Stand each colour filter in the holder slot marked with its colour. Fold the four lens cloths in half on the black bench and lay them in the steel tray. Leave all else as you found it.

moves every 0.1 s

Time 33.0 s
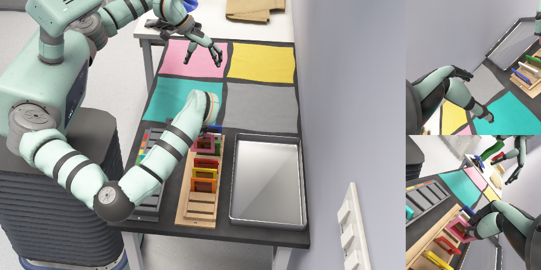C544 R498704460501600500510500599001t513532604i517545605m504545604e451687390 L499686520500600500401500511080t513510603i518411604m503410605e466658595

R466491475500500501500
R465498474
R465500475
R464499475500500501500
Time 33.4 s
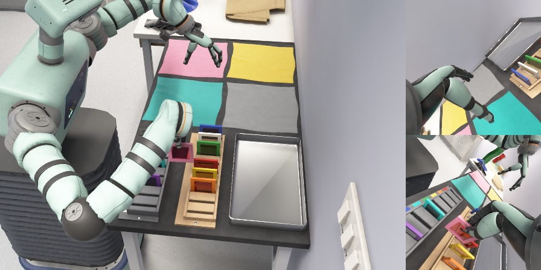C544 R483703449501600500511500599001t513532604i517545605m504545604e438684377 L499686519500600500401500511080t513510603i518411604m503410605e466659595

R464499475
R464499474
R464499475
R467506477
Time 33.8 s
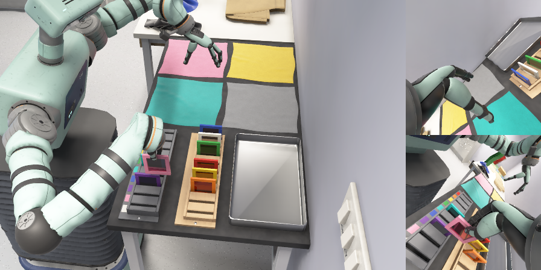C544 R467703438501600500511500599001t513532604i517545605m504545604e419680367 L499686519500600500401500511080t513510603i518411604m503410605e466659595

R472517480t501515495m500496499
R480524486e471500493
R490526494
R497521499
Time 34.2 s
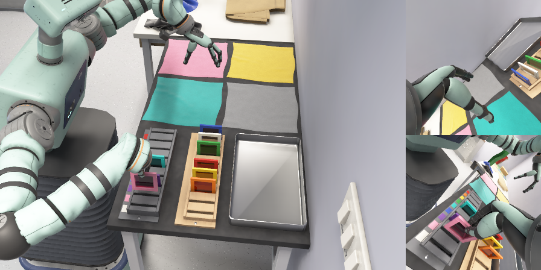C544 R461714433500600500511500599001t512532604i517545605m503546605e406678363 L499686519500600500401500511080t513510603i518411604m503410605e466659595

R499513500
R498506500
hold
R498499501
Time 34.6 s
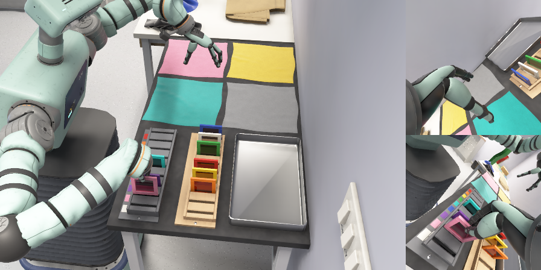C544 R461716433500600500511500599001t512532604i517545605m503546605e405680363 L499686519500600500401500511080t513510603i518411604m503410605e466659595

hold
hold
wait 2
R499499501501501499500
R499499501503502498500
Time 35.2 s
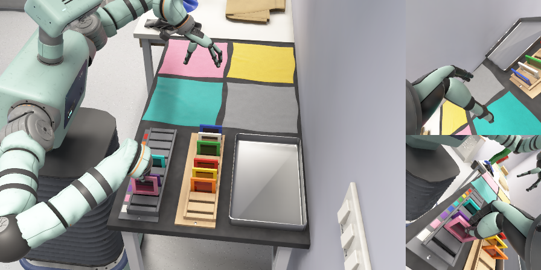C544 R461717433500600500511500599001t512532604i517545605m503546605e405680363 L499686519500600500401500511080t513510603i518411604m503410605e466659595

R499501501503502498500
R499502501502502499500
R499503501
R499503500
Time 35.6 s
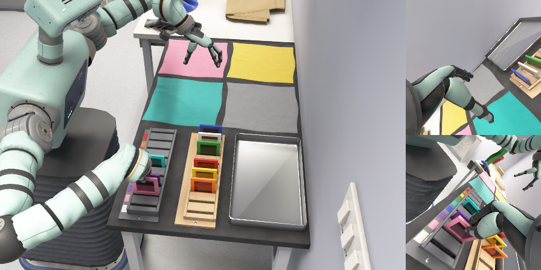C544 R461718433502600504514496599001t512532604i517545605m503546605e403681363 L499686519500600500401500511080t513510603i518411604m503410605e466659595

R498504500
R498504501
R499504501
R499504500
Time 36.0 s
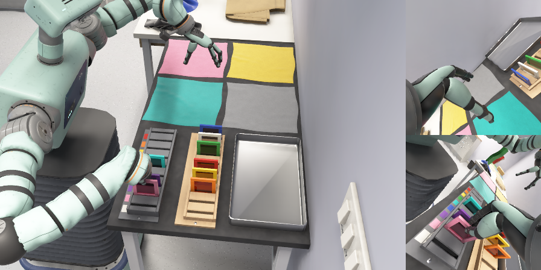C544 R461721433502600504514496599001t512532604i517545605m503546605e403682363 L499686519500600500401500511080t513510603i518411604m503410605e466659595

R499504500
R499503501
R498503501
R498504500
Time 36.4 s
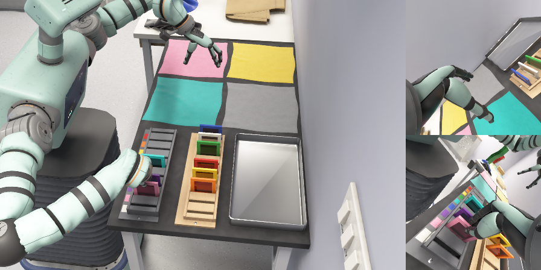C544 R461723433502600504514496599001t512532604i517545605m503546605e403683363 L499686519500600500401500511080t513510603i518411604m503410605e466659595

R499504500t502515494i500490496m500495497
R499504501
hold
R499500500
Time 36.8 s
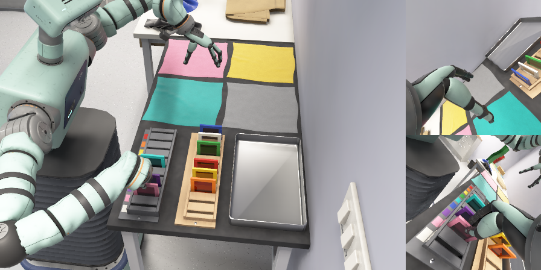C544 R461725433502600504514496599001t512532604i518545605m503546605e403684363 L499686519500600500401500511080t513510603i518411604m503410605e466659595

hold
hold
R499499500
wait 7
Rt502514494i499491496
Rt501507498i500496499m500498499
Rt500499500i501500500m500501500
Ri500501500
Rt500498500i500502500m500502500
Rt500498500i499502500m500502500
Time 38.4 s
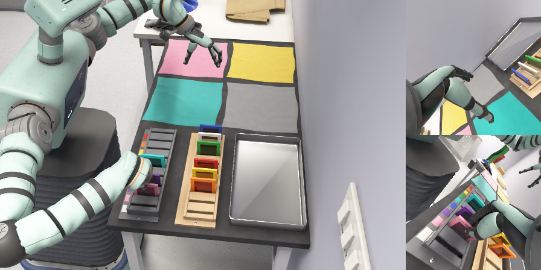C544 R461725433502600504514496599005t512530604i518547606m503547605e403684362 L499686519500600500401500511080t513510603i518411604m503410605e466659595

R499498501t500497500i500503500m500503500
Rt500496500i500506500m500505500
hold
Rt501498500
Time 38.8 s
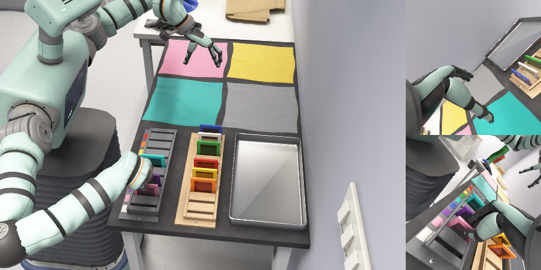C544 R461725433502600504514496599013t512526604i518552606m503552605e403684363 L499686519500600500401500511080t513510603i518411604m503410605e466659595

hold
hold
R499498500
R499496500
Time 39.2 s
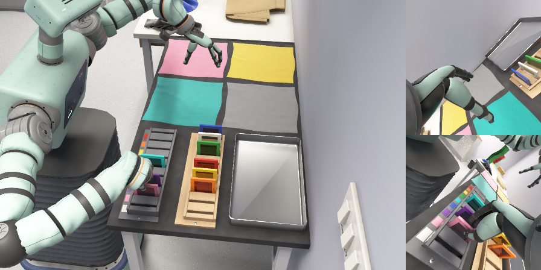C544 R461724433502600504514496599015t513525604i518553606m503553605e403684363 L499686519500600500401500511080t513510603i518411604m503410605e466659595

R499493501499499500500
R499487501498498501500
R503481501498498501500
R514483502498499501500
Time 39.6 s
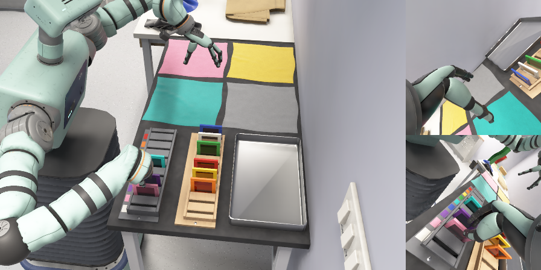C544 R462719433501600501512498599015t513525604i518553606m503553605e405682363 L499686519500600500401500511080t513510603i518411604m503410605e466659595

R526489503499499501500
R533494504
R534497505
R534498505
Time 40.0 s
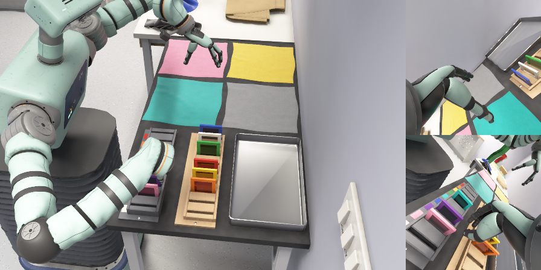C544 R475717435499600501511499599015t513525604i518553606m503553605e420688367 L499686519500600500401500511080t513510603i518411604m503410605e466659595

R535498504
R535499504
R534500504
R533502504
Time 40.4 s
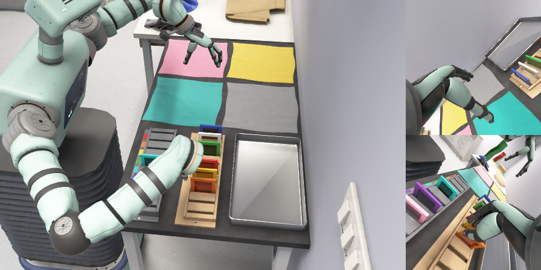C544 R491717436499600501511499599015t513525604i518553606m503553605e433692374 L499686520500600500401500511080t513510603i518411604m503410605e466658595

R530506504
R519512502
R506517501
R500514500
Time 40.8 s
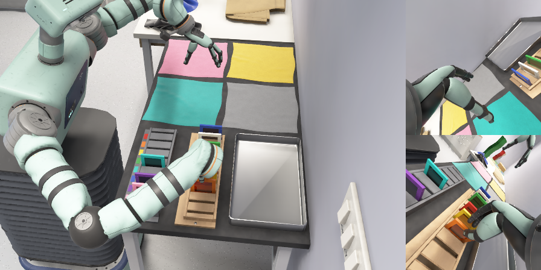C544 R500722438499600501511499599015t513525604i518553606m503553605e439696379 L499686520500600500401500511080t513510603i518411604m503410605e466658595

R499508500
hold
R499500500
hold
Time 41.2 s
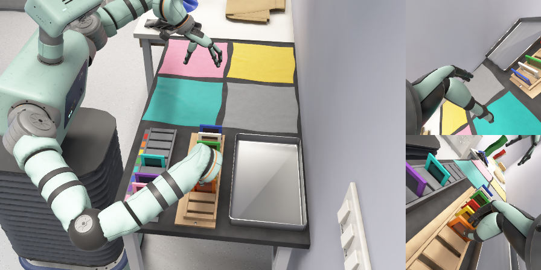C544 R500725437500600501511499599015t513525604i518553606m503553605e438697379 L499686520500600500401500511080t513510603i518411604m503410605e466658595

hold
Rt500502500i500496499m501498500
Rt500505500i500494499m501495500
Ri500494500
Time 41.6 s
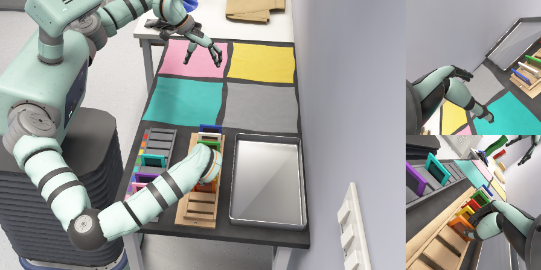C544 R500725437500600501511499599009t513528604i518549605m504550605e438697379 L499686520500600500401500511080t513510603i518411604m503410605e466658595

Rt500504500i500496500m500495500
Rt500504500i500496500m500495500
Rt500504500i500495500m500495500
Rt499500500i500499500m500499500
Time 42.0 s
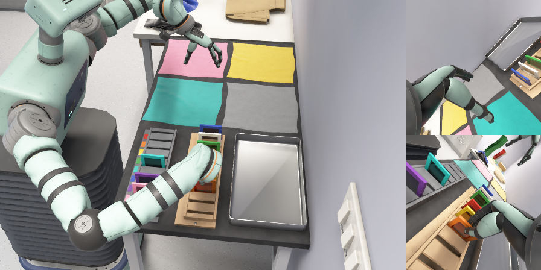C544 R500725437500600501511499599003t513530605i518546606m504546606e438697379 L499686520500600500401500511080t513510603i518411604m503410605e466658595

Rt500506498i499496498m500499499
Rt501513495i499493496m500497498
Rt502517493i499491495m500495497
hold
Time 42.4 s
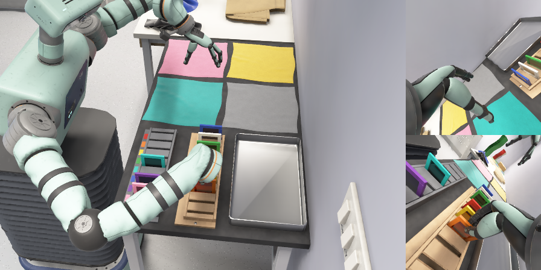C544 R500725437500600501511499599001t513532604i517546605m504546605e438697379 L499686520500600500401500511080t513510603i518411604m503410605e466658595

Ri499490496m500494497
hold
hold
R499495501
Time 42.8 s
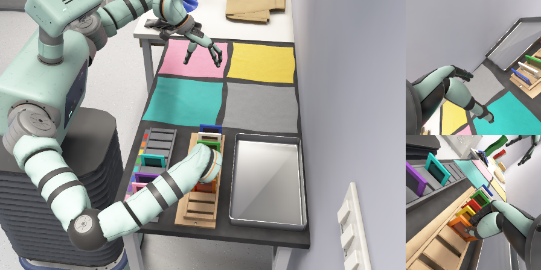C544 R500725437500600501511499599001t513532604i517546605m503546605e438697379 L499686520500600500401500511080t513510603i518411604m503410605e466658595

R499490501
R499483500
R499475500
R498466501499500500500
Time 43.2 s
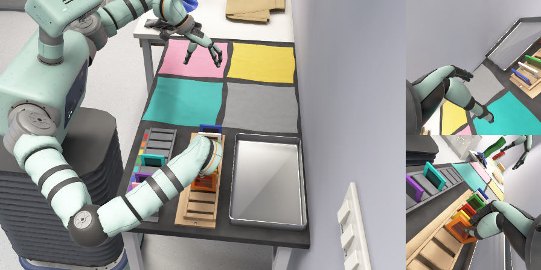C544 R500716437500600500511500599001t513532604i517546605m503546605e439693379 L499686519500600500401500511080t513510603i518411604m503410605e466658595

R497461503
R491465512
R485473522
R480485529
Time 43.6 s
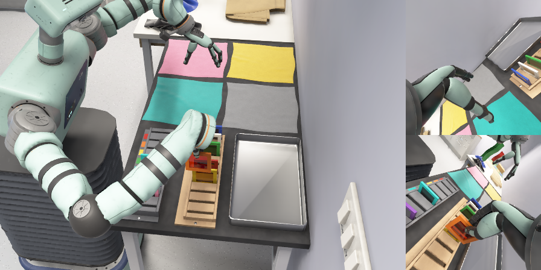C544 R496703444500600499511501599001t513532604i517546605m503546605e441685380 L499686520500600500401500511080t513510603i518411604m503410605e466658595

R477494533
R476498535
R475499535
R475499535t501514495i500489496
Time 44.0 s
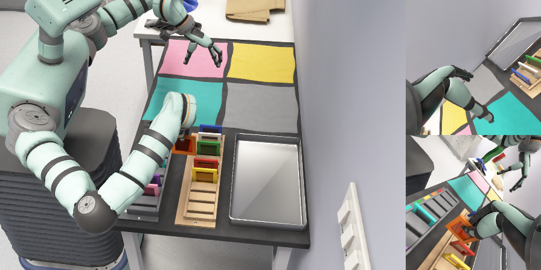C544 R485703459500600499511501599001t513532604i517546605m503546605e444684381 L499686520500600500401500511080t513510603i518411604m503410605e466658595

R476499535
R476499535
R476498535
R475499535
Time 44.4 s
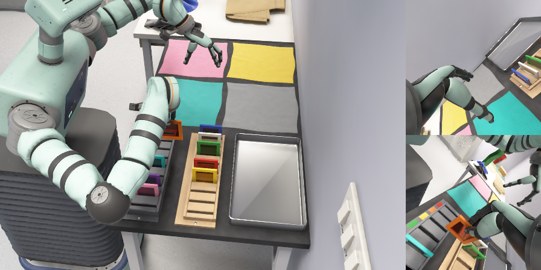C544 R475703475500600499511501599001t513532604i517545605m503545605e449683387 L499686520500600500401500511080t513510603i518411604m503410605e466658595

R476501533
R480510529
R484521523
R490525512e504523508
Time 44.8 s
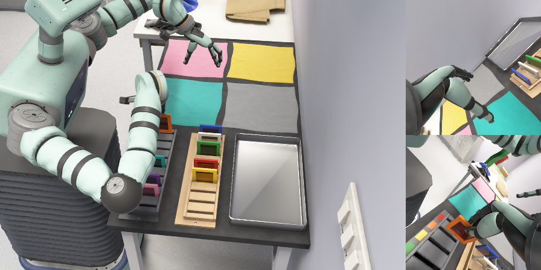C544 R467710487500600499511501599001t513532604i517545605m503545605e455685394 L499686520500600500401500511080t513510603i518411604m503410605e466658595

R496523503
R498516500
R499509500
R499503500
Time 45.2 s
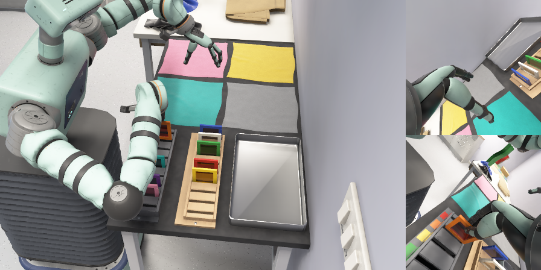C544 R467717487500600500511500599001t513532604i517545605m503545605e454692395 L499686520500600500401500511080t513510603i518411604m503410605e466658595

hold
hold
Rt500515494m501495498
R499499499502499500500
R499500499504498501500
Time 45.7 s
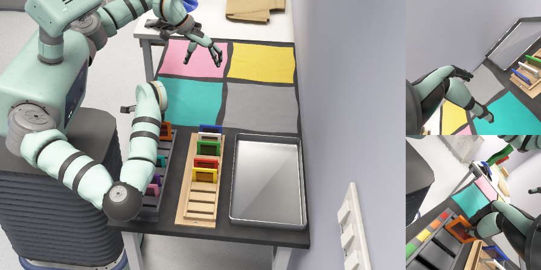C544 R467717487500600501510499599001t512532604i517545605m504546605e454693394 L499686520500600500401500511080t513510603i518411604m503410605e466658595

R499501499504498502500
R499502499503498501500
R499503499
R499504500
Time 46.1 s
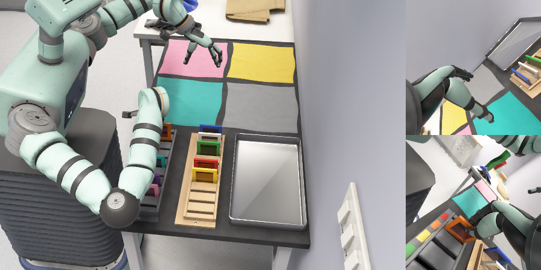C544 R467718486498600505508495600001t512532604i517545605m504546605e452696393 L499686520500600500401500511080t513510603i518411604m503410605e466658595

R498504500500500501500
R498504500
R499505500500500500500
R499498500
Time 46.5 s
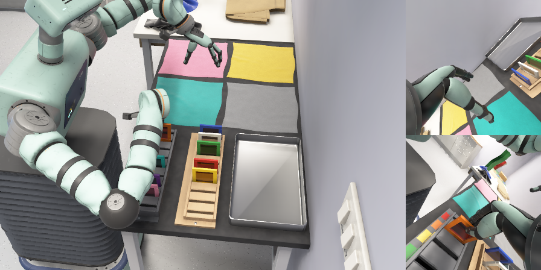C544 R466720487498600506508494600001t511532604i517545605m504546605e452697393 L499686520500600500401500511080t513510603i518411604m503410605e466658595

Rt503514495
hold
hold
hold
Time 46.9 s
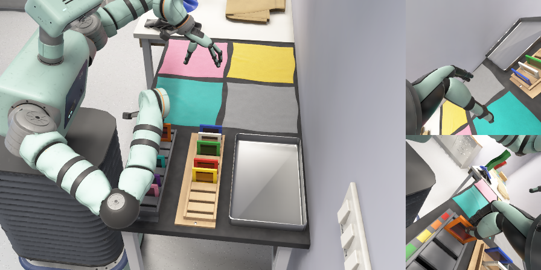C544 R466719487497600506508495600001t512532604i517545605m504546606e452697393 L499686520500600500401500511080t513510603i518411604m503410605e466659595

hold
R499498500
R499496500
R499496500501503498500
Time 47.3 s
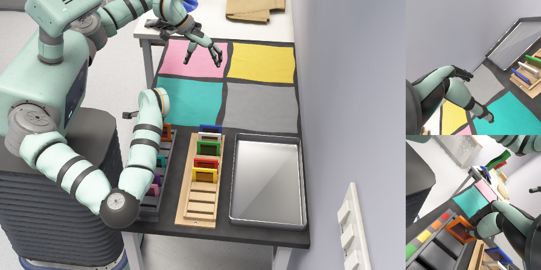C544 R466719487497600506508495600001t512532604i517545605m504546606e452696393 L499686520500600500401500511080t513510603i518411604m503410605e466659595

R498497500503506497500
R497498499503506497500
R498498499503505497500
hold
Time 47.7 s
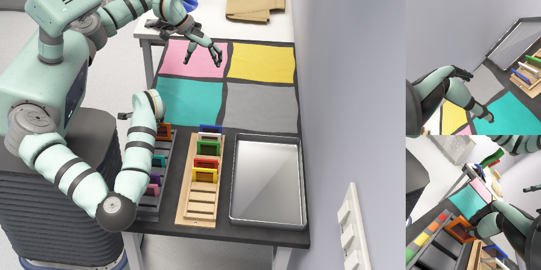C544 R466718486503599510516490598001t512532604i517545605m504546606e450697391 L499686520500600500401500511080t513510603i518411604m503410605e466658595

hold
hold
Rt503515495m500493497
hold
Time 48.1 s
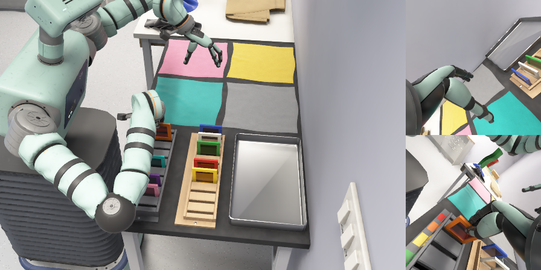C544 R466718487503599510516489598001t512532604i517545605m504546606e450698390 L499686520500600500401500511080t513510603i518411604m503410605e466658595

R499499501499500501500
R499500501498499502500
R499502501
R499503501
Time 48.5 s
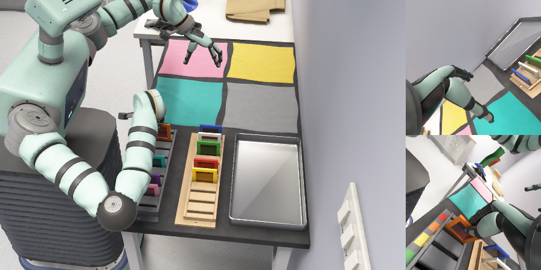C544 R466719487501600509515491598001t513532604i517545605m504545606e451697391 L499686520500600500401500511080t513510603i518411604m503410605e466658595

R499504500
R499506499
R499498500
hold
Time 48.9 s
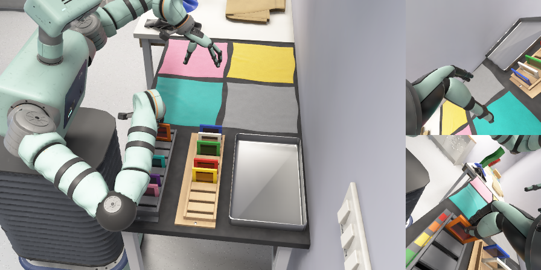C544 R466719487501600508515492598001t513532604i517545605m504545605e451697391 L499686520500600500401500511080t513510603i518411604m503410605e466659595

hold
hold
hold
hold
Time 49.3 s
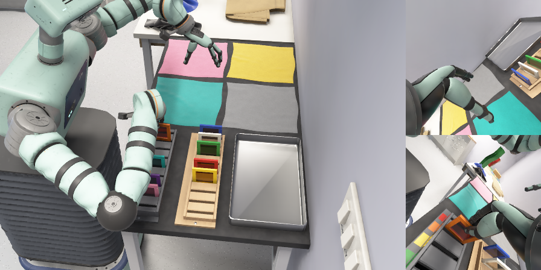C544 R466719487501600508515492598001t513532604i517545605m504545605e451697391 L499686520500600500401500511080t513510603i518411604m503410605e466659595

R499497500t502519492i500488494m500493496
R499495500t504528486i499482491m500490494
R500496499499498500500t504529484i498481490
R500498499498497500500t504530484m500489494
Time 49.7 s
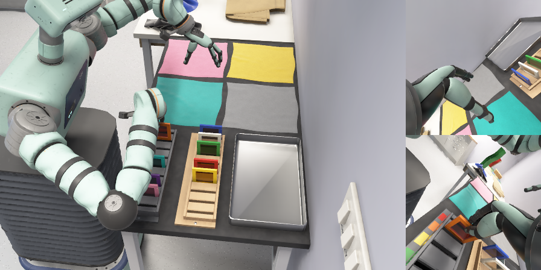C544 R466718487501600507514493599000t513532604i518545605m504545605e451696391 L499686520500600500401500511080t513510603i518411604m503410605e466658595

R499498500498498500500
hold
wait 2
R499499500
R499500500501499500500
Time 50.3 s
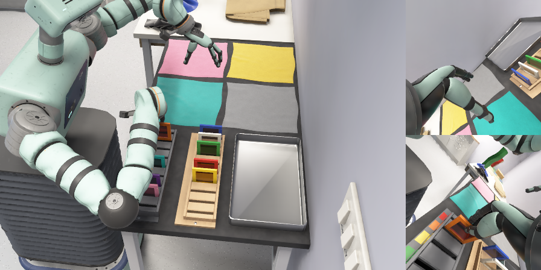C544 R466718487501600506513494599000t513532604i518545605m503545605e452695392 L499686520500600500401500511080t513510603i518411604m503410605e466658595

R499501500
R499502500
R499503500
R498504500
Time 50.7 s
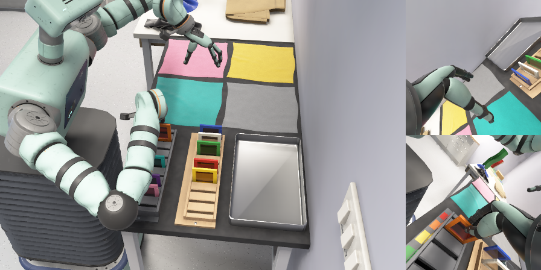C544 R466719487500600507512493599000t513532604i518545605m503545605e451697392 L499686520500600500401500511080t513510603i518411604m503410605e466658595

R498504500
R499504500
R499504500
R499504500
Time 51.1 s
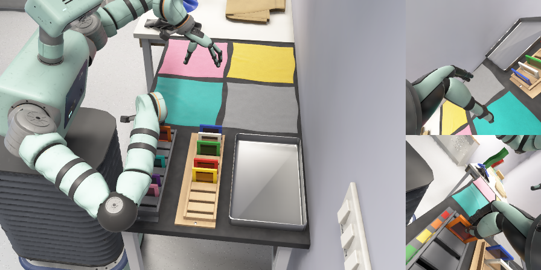C544 R466722487500600507512493599000t513532604i518545605m503545605e451699392 L499686520500600500401500511080t513510603i518411604m503410605e466658595

R499504500
R499504500
R499503500
R499503500
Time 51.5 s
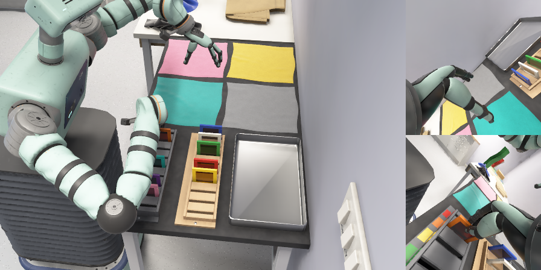C544 R466724487500600507512493599000t513532604i518545605m503545605e450700392 L499686520500600500401500511080t513510603i518411604m503410605e466658595

R499503500
hold
hold
Rt503523490i498485493m501491495
Rt501508497i499495498m500497498
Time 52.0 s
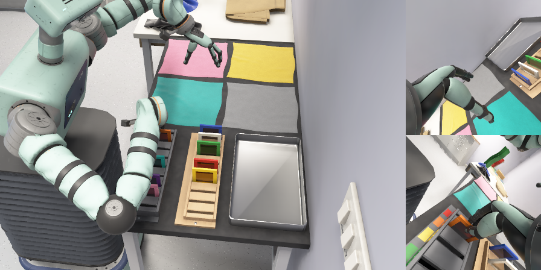C544 R466725487500600507512493599000t513532604i519545605m504545605e450701392 L499686520500600500401500511080t513510603i518411604m503410605e466658595

Rt500499500i499501500m500501500
Rt500499500i499501500
Rt500499500i500502500m500502500
Rt500498500i500502500m500502500
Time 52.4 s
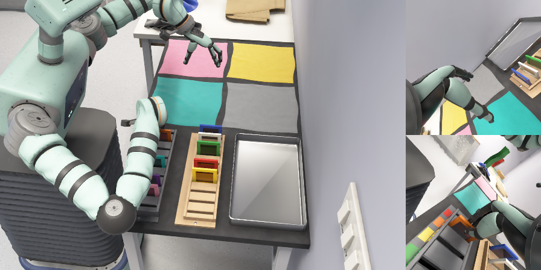C544 R466725487500600507512493599005t513530605i518547605m504548605e450701392 L499686520500600500401500511080t513510603i518411604m503410605e466659595

Rt500495500i500506500m500506500
Rt500494500i500506500m500506500
Rt500497500
hold
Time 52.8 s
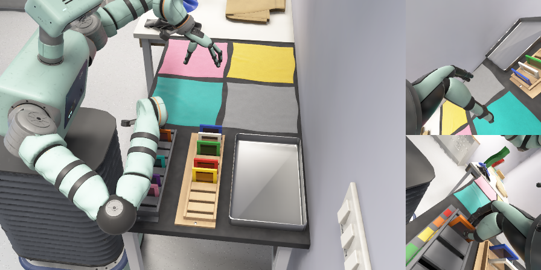C544 R466725487500600507512493599016t513525604i518553605m504554605e450701392 L499686520500600500401500511080t513510603i518411604m503410605e466658595

hold
hold
R499496500499499500500
R499491501498499500500
R499485501497500500500
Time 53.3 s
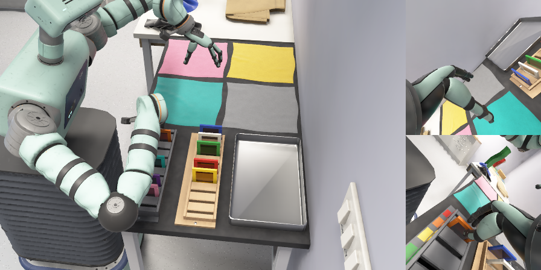C544 R466723487500600505511495599016t513525604i518553605m504554605e451699392 L499686520500600500401500511080t513510603i518411604m503410605e466658595

R502481500496500500500
R513482499496499501500
R525486498
R531492496499500500500
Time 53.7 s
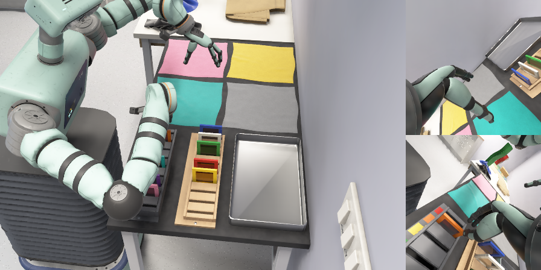C544 R474717486499600500510500599016t513525604i518553605m504554605e455692395 L499686520500600500401500511080t513510603i518411604m503410605e466658595

R534497496
R535499496
R534499496
R534499496e507506513
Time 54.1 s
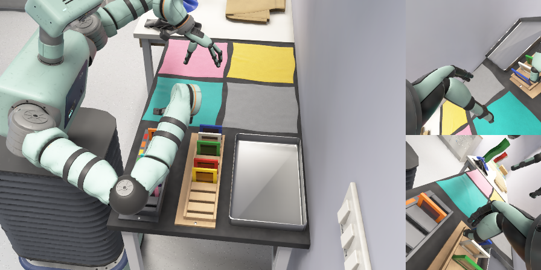C544 R490716484499600500510500600016t513525604i518553605m504554605e457692399 L499686520500600500401500511080t513510603i518411604m503410605e466658595

R535499496
R533502496
R529506496
R518512498
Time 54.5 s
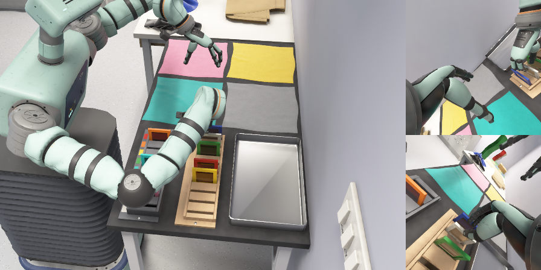C544 R504719483499600500510500600016t513525604i518553605m504554605e460693404 L499686520500600500401500511080t513510603i518411604m503410605e466658595

R506517499
R500514499
R499508500
R499503500
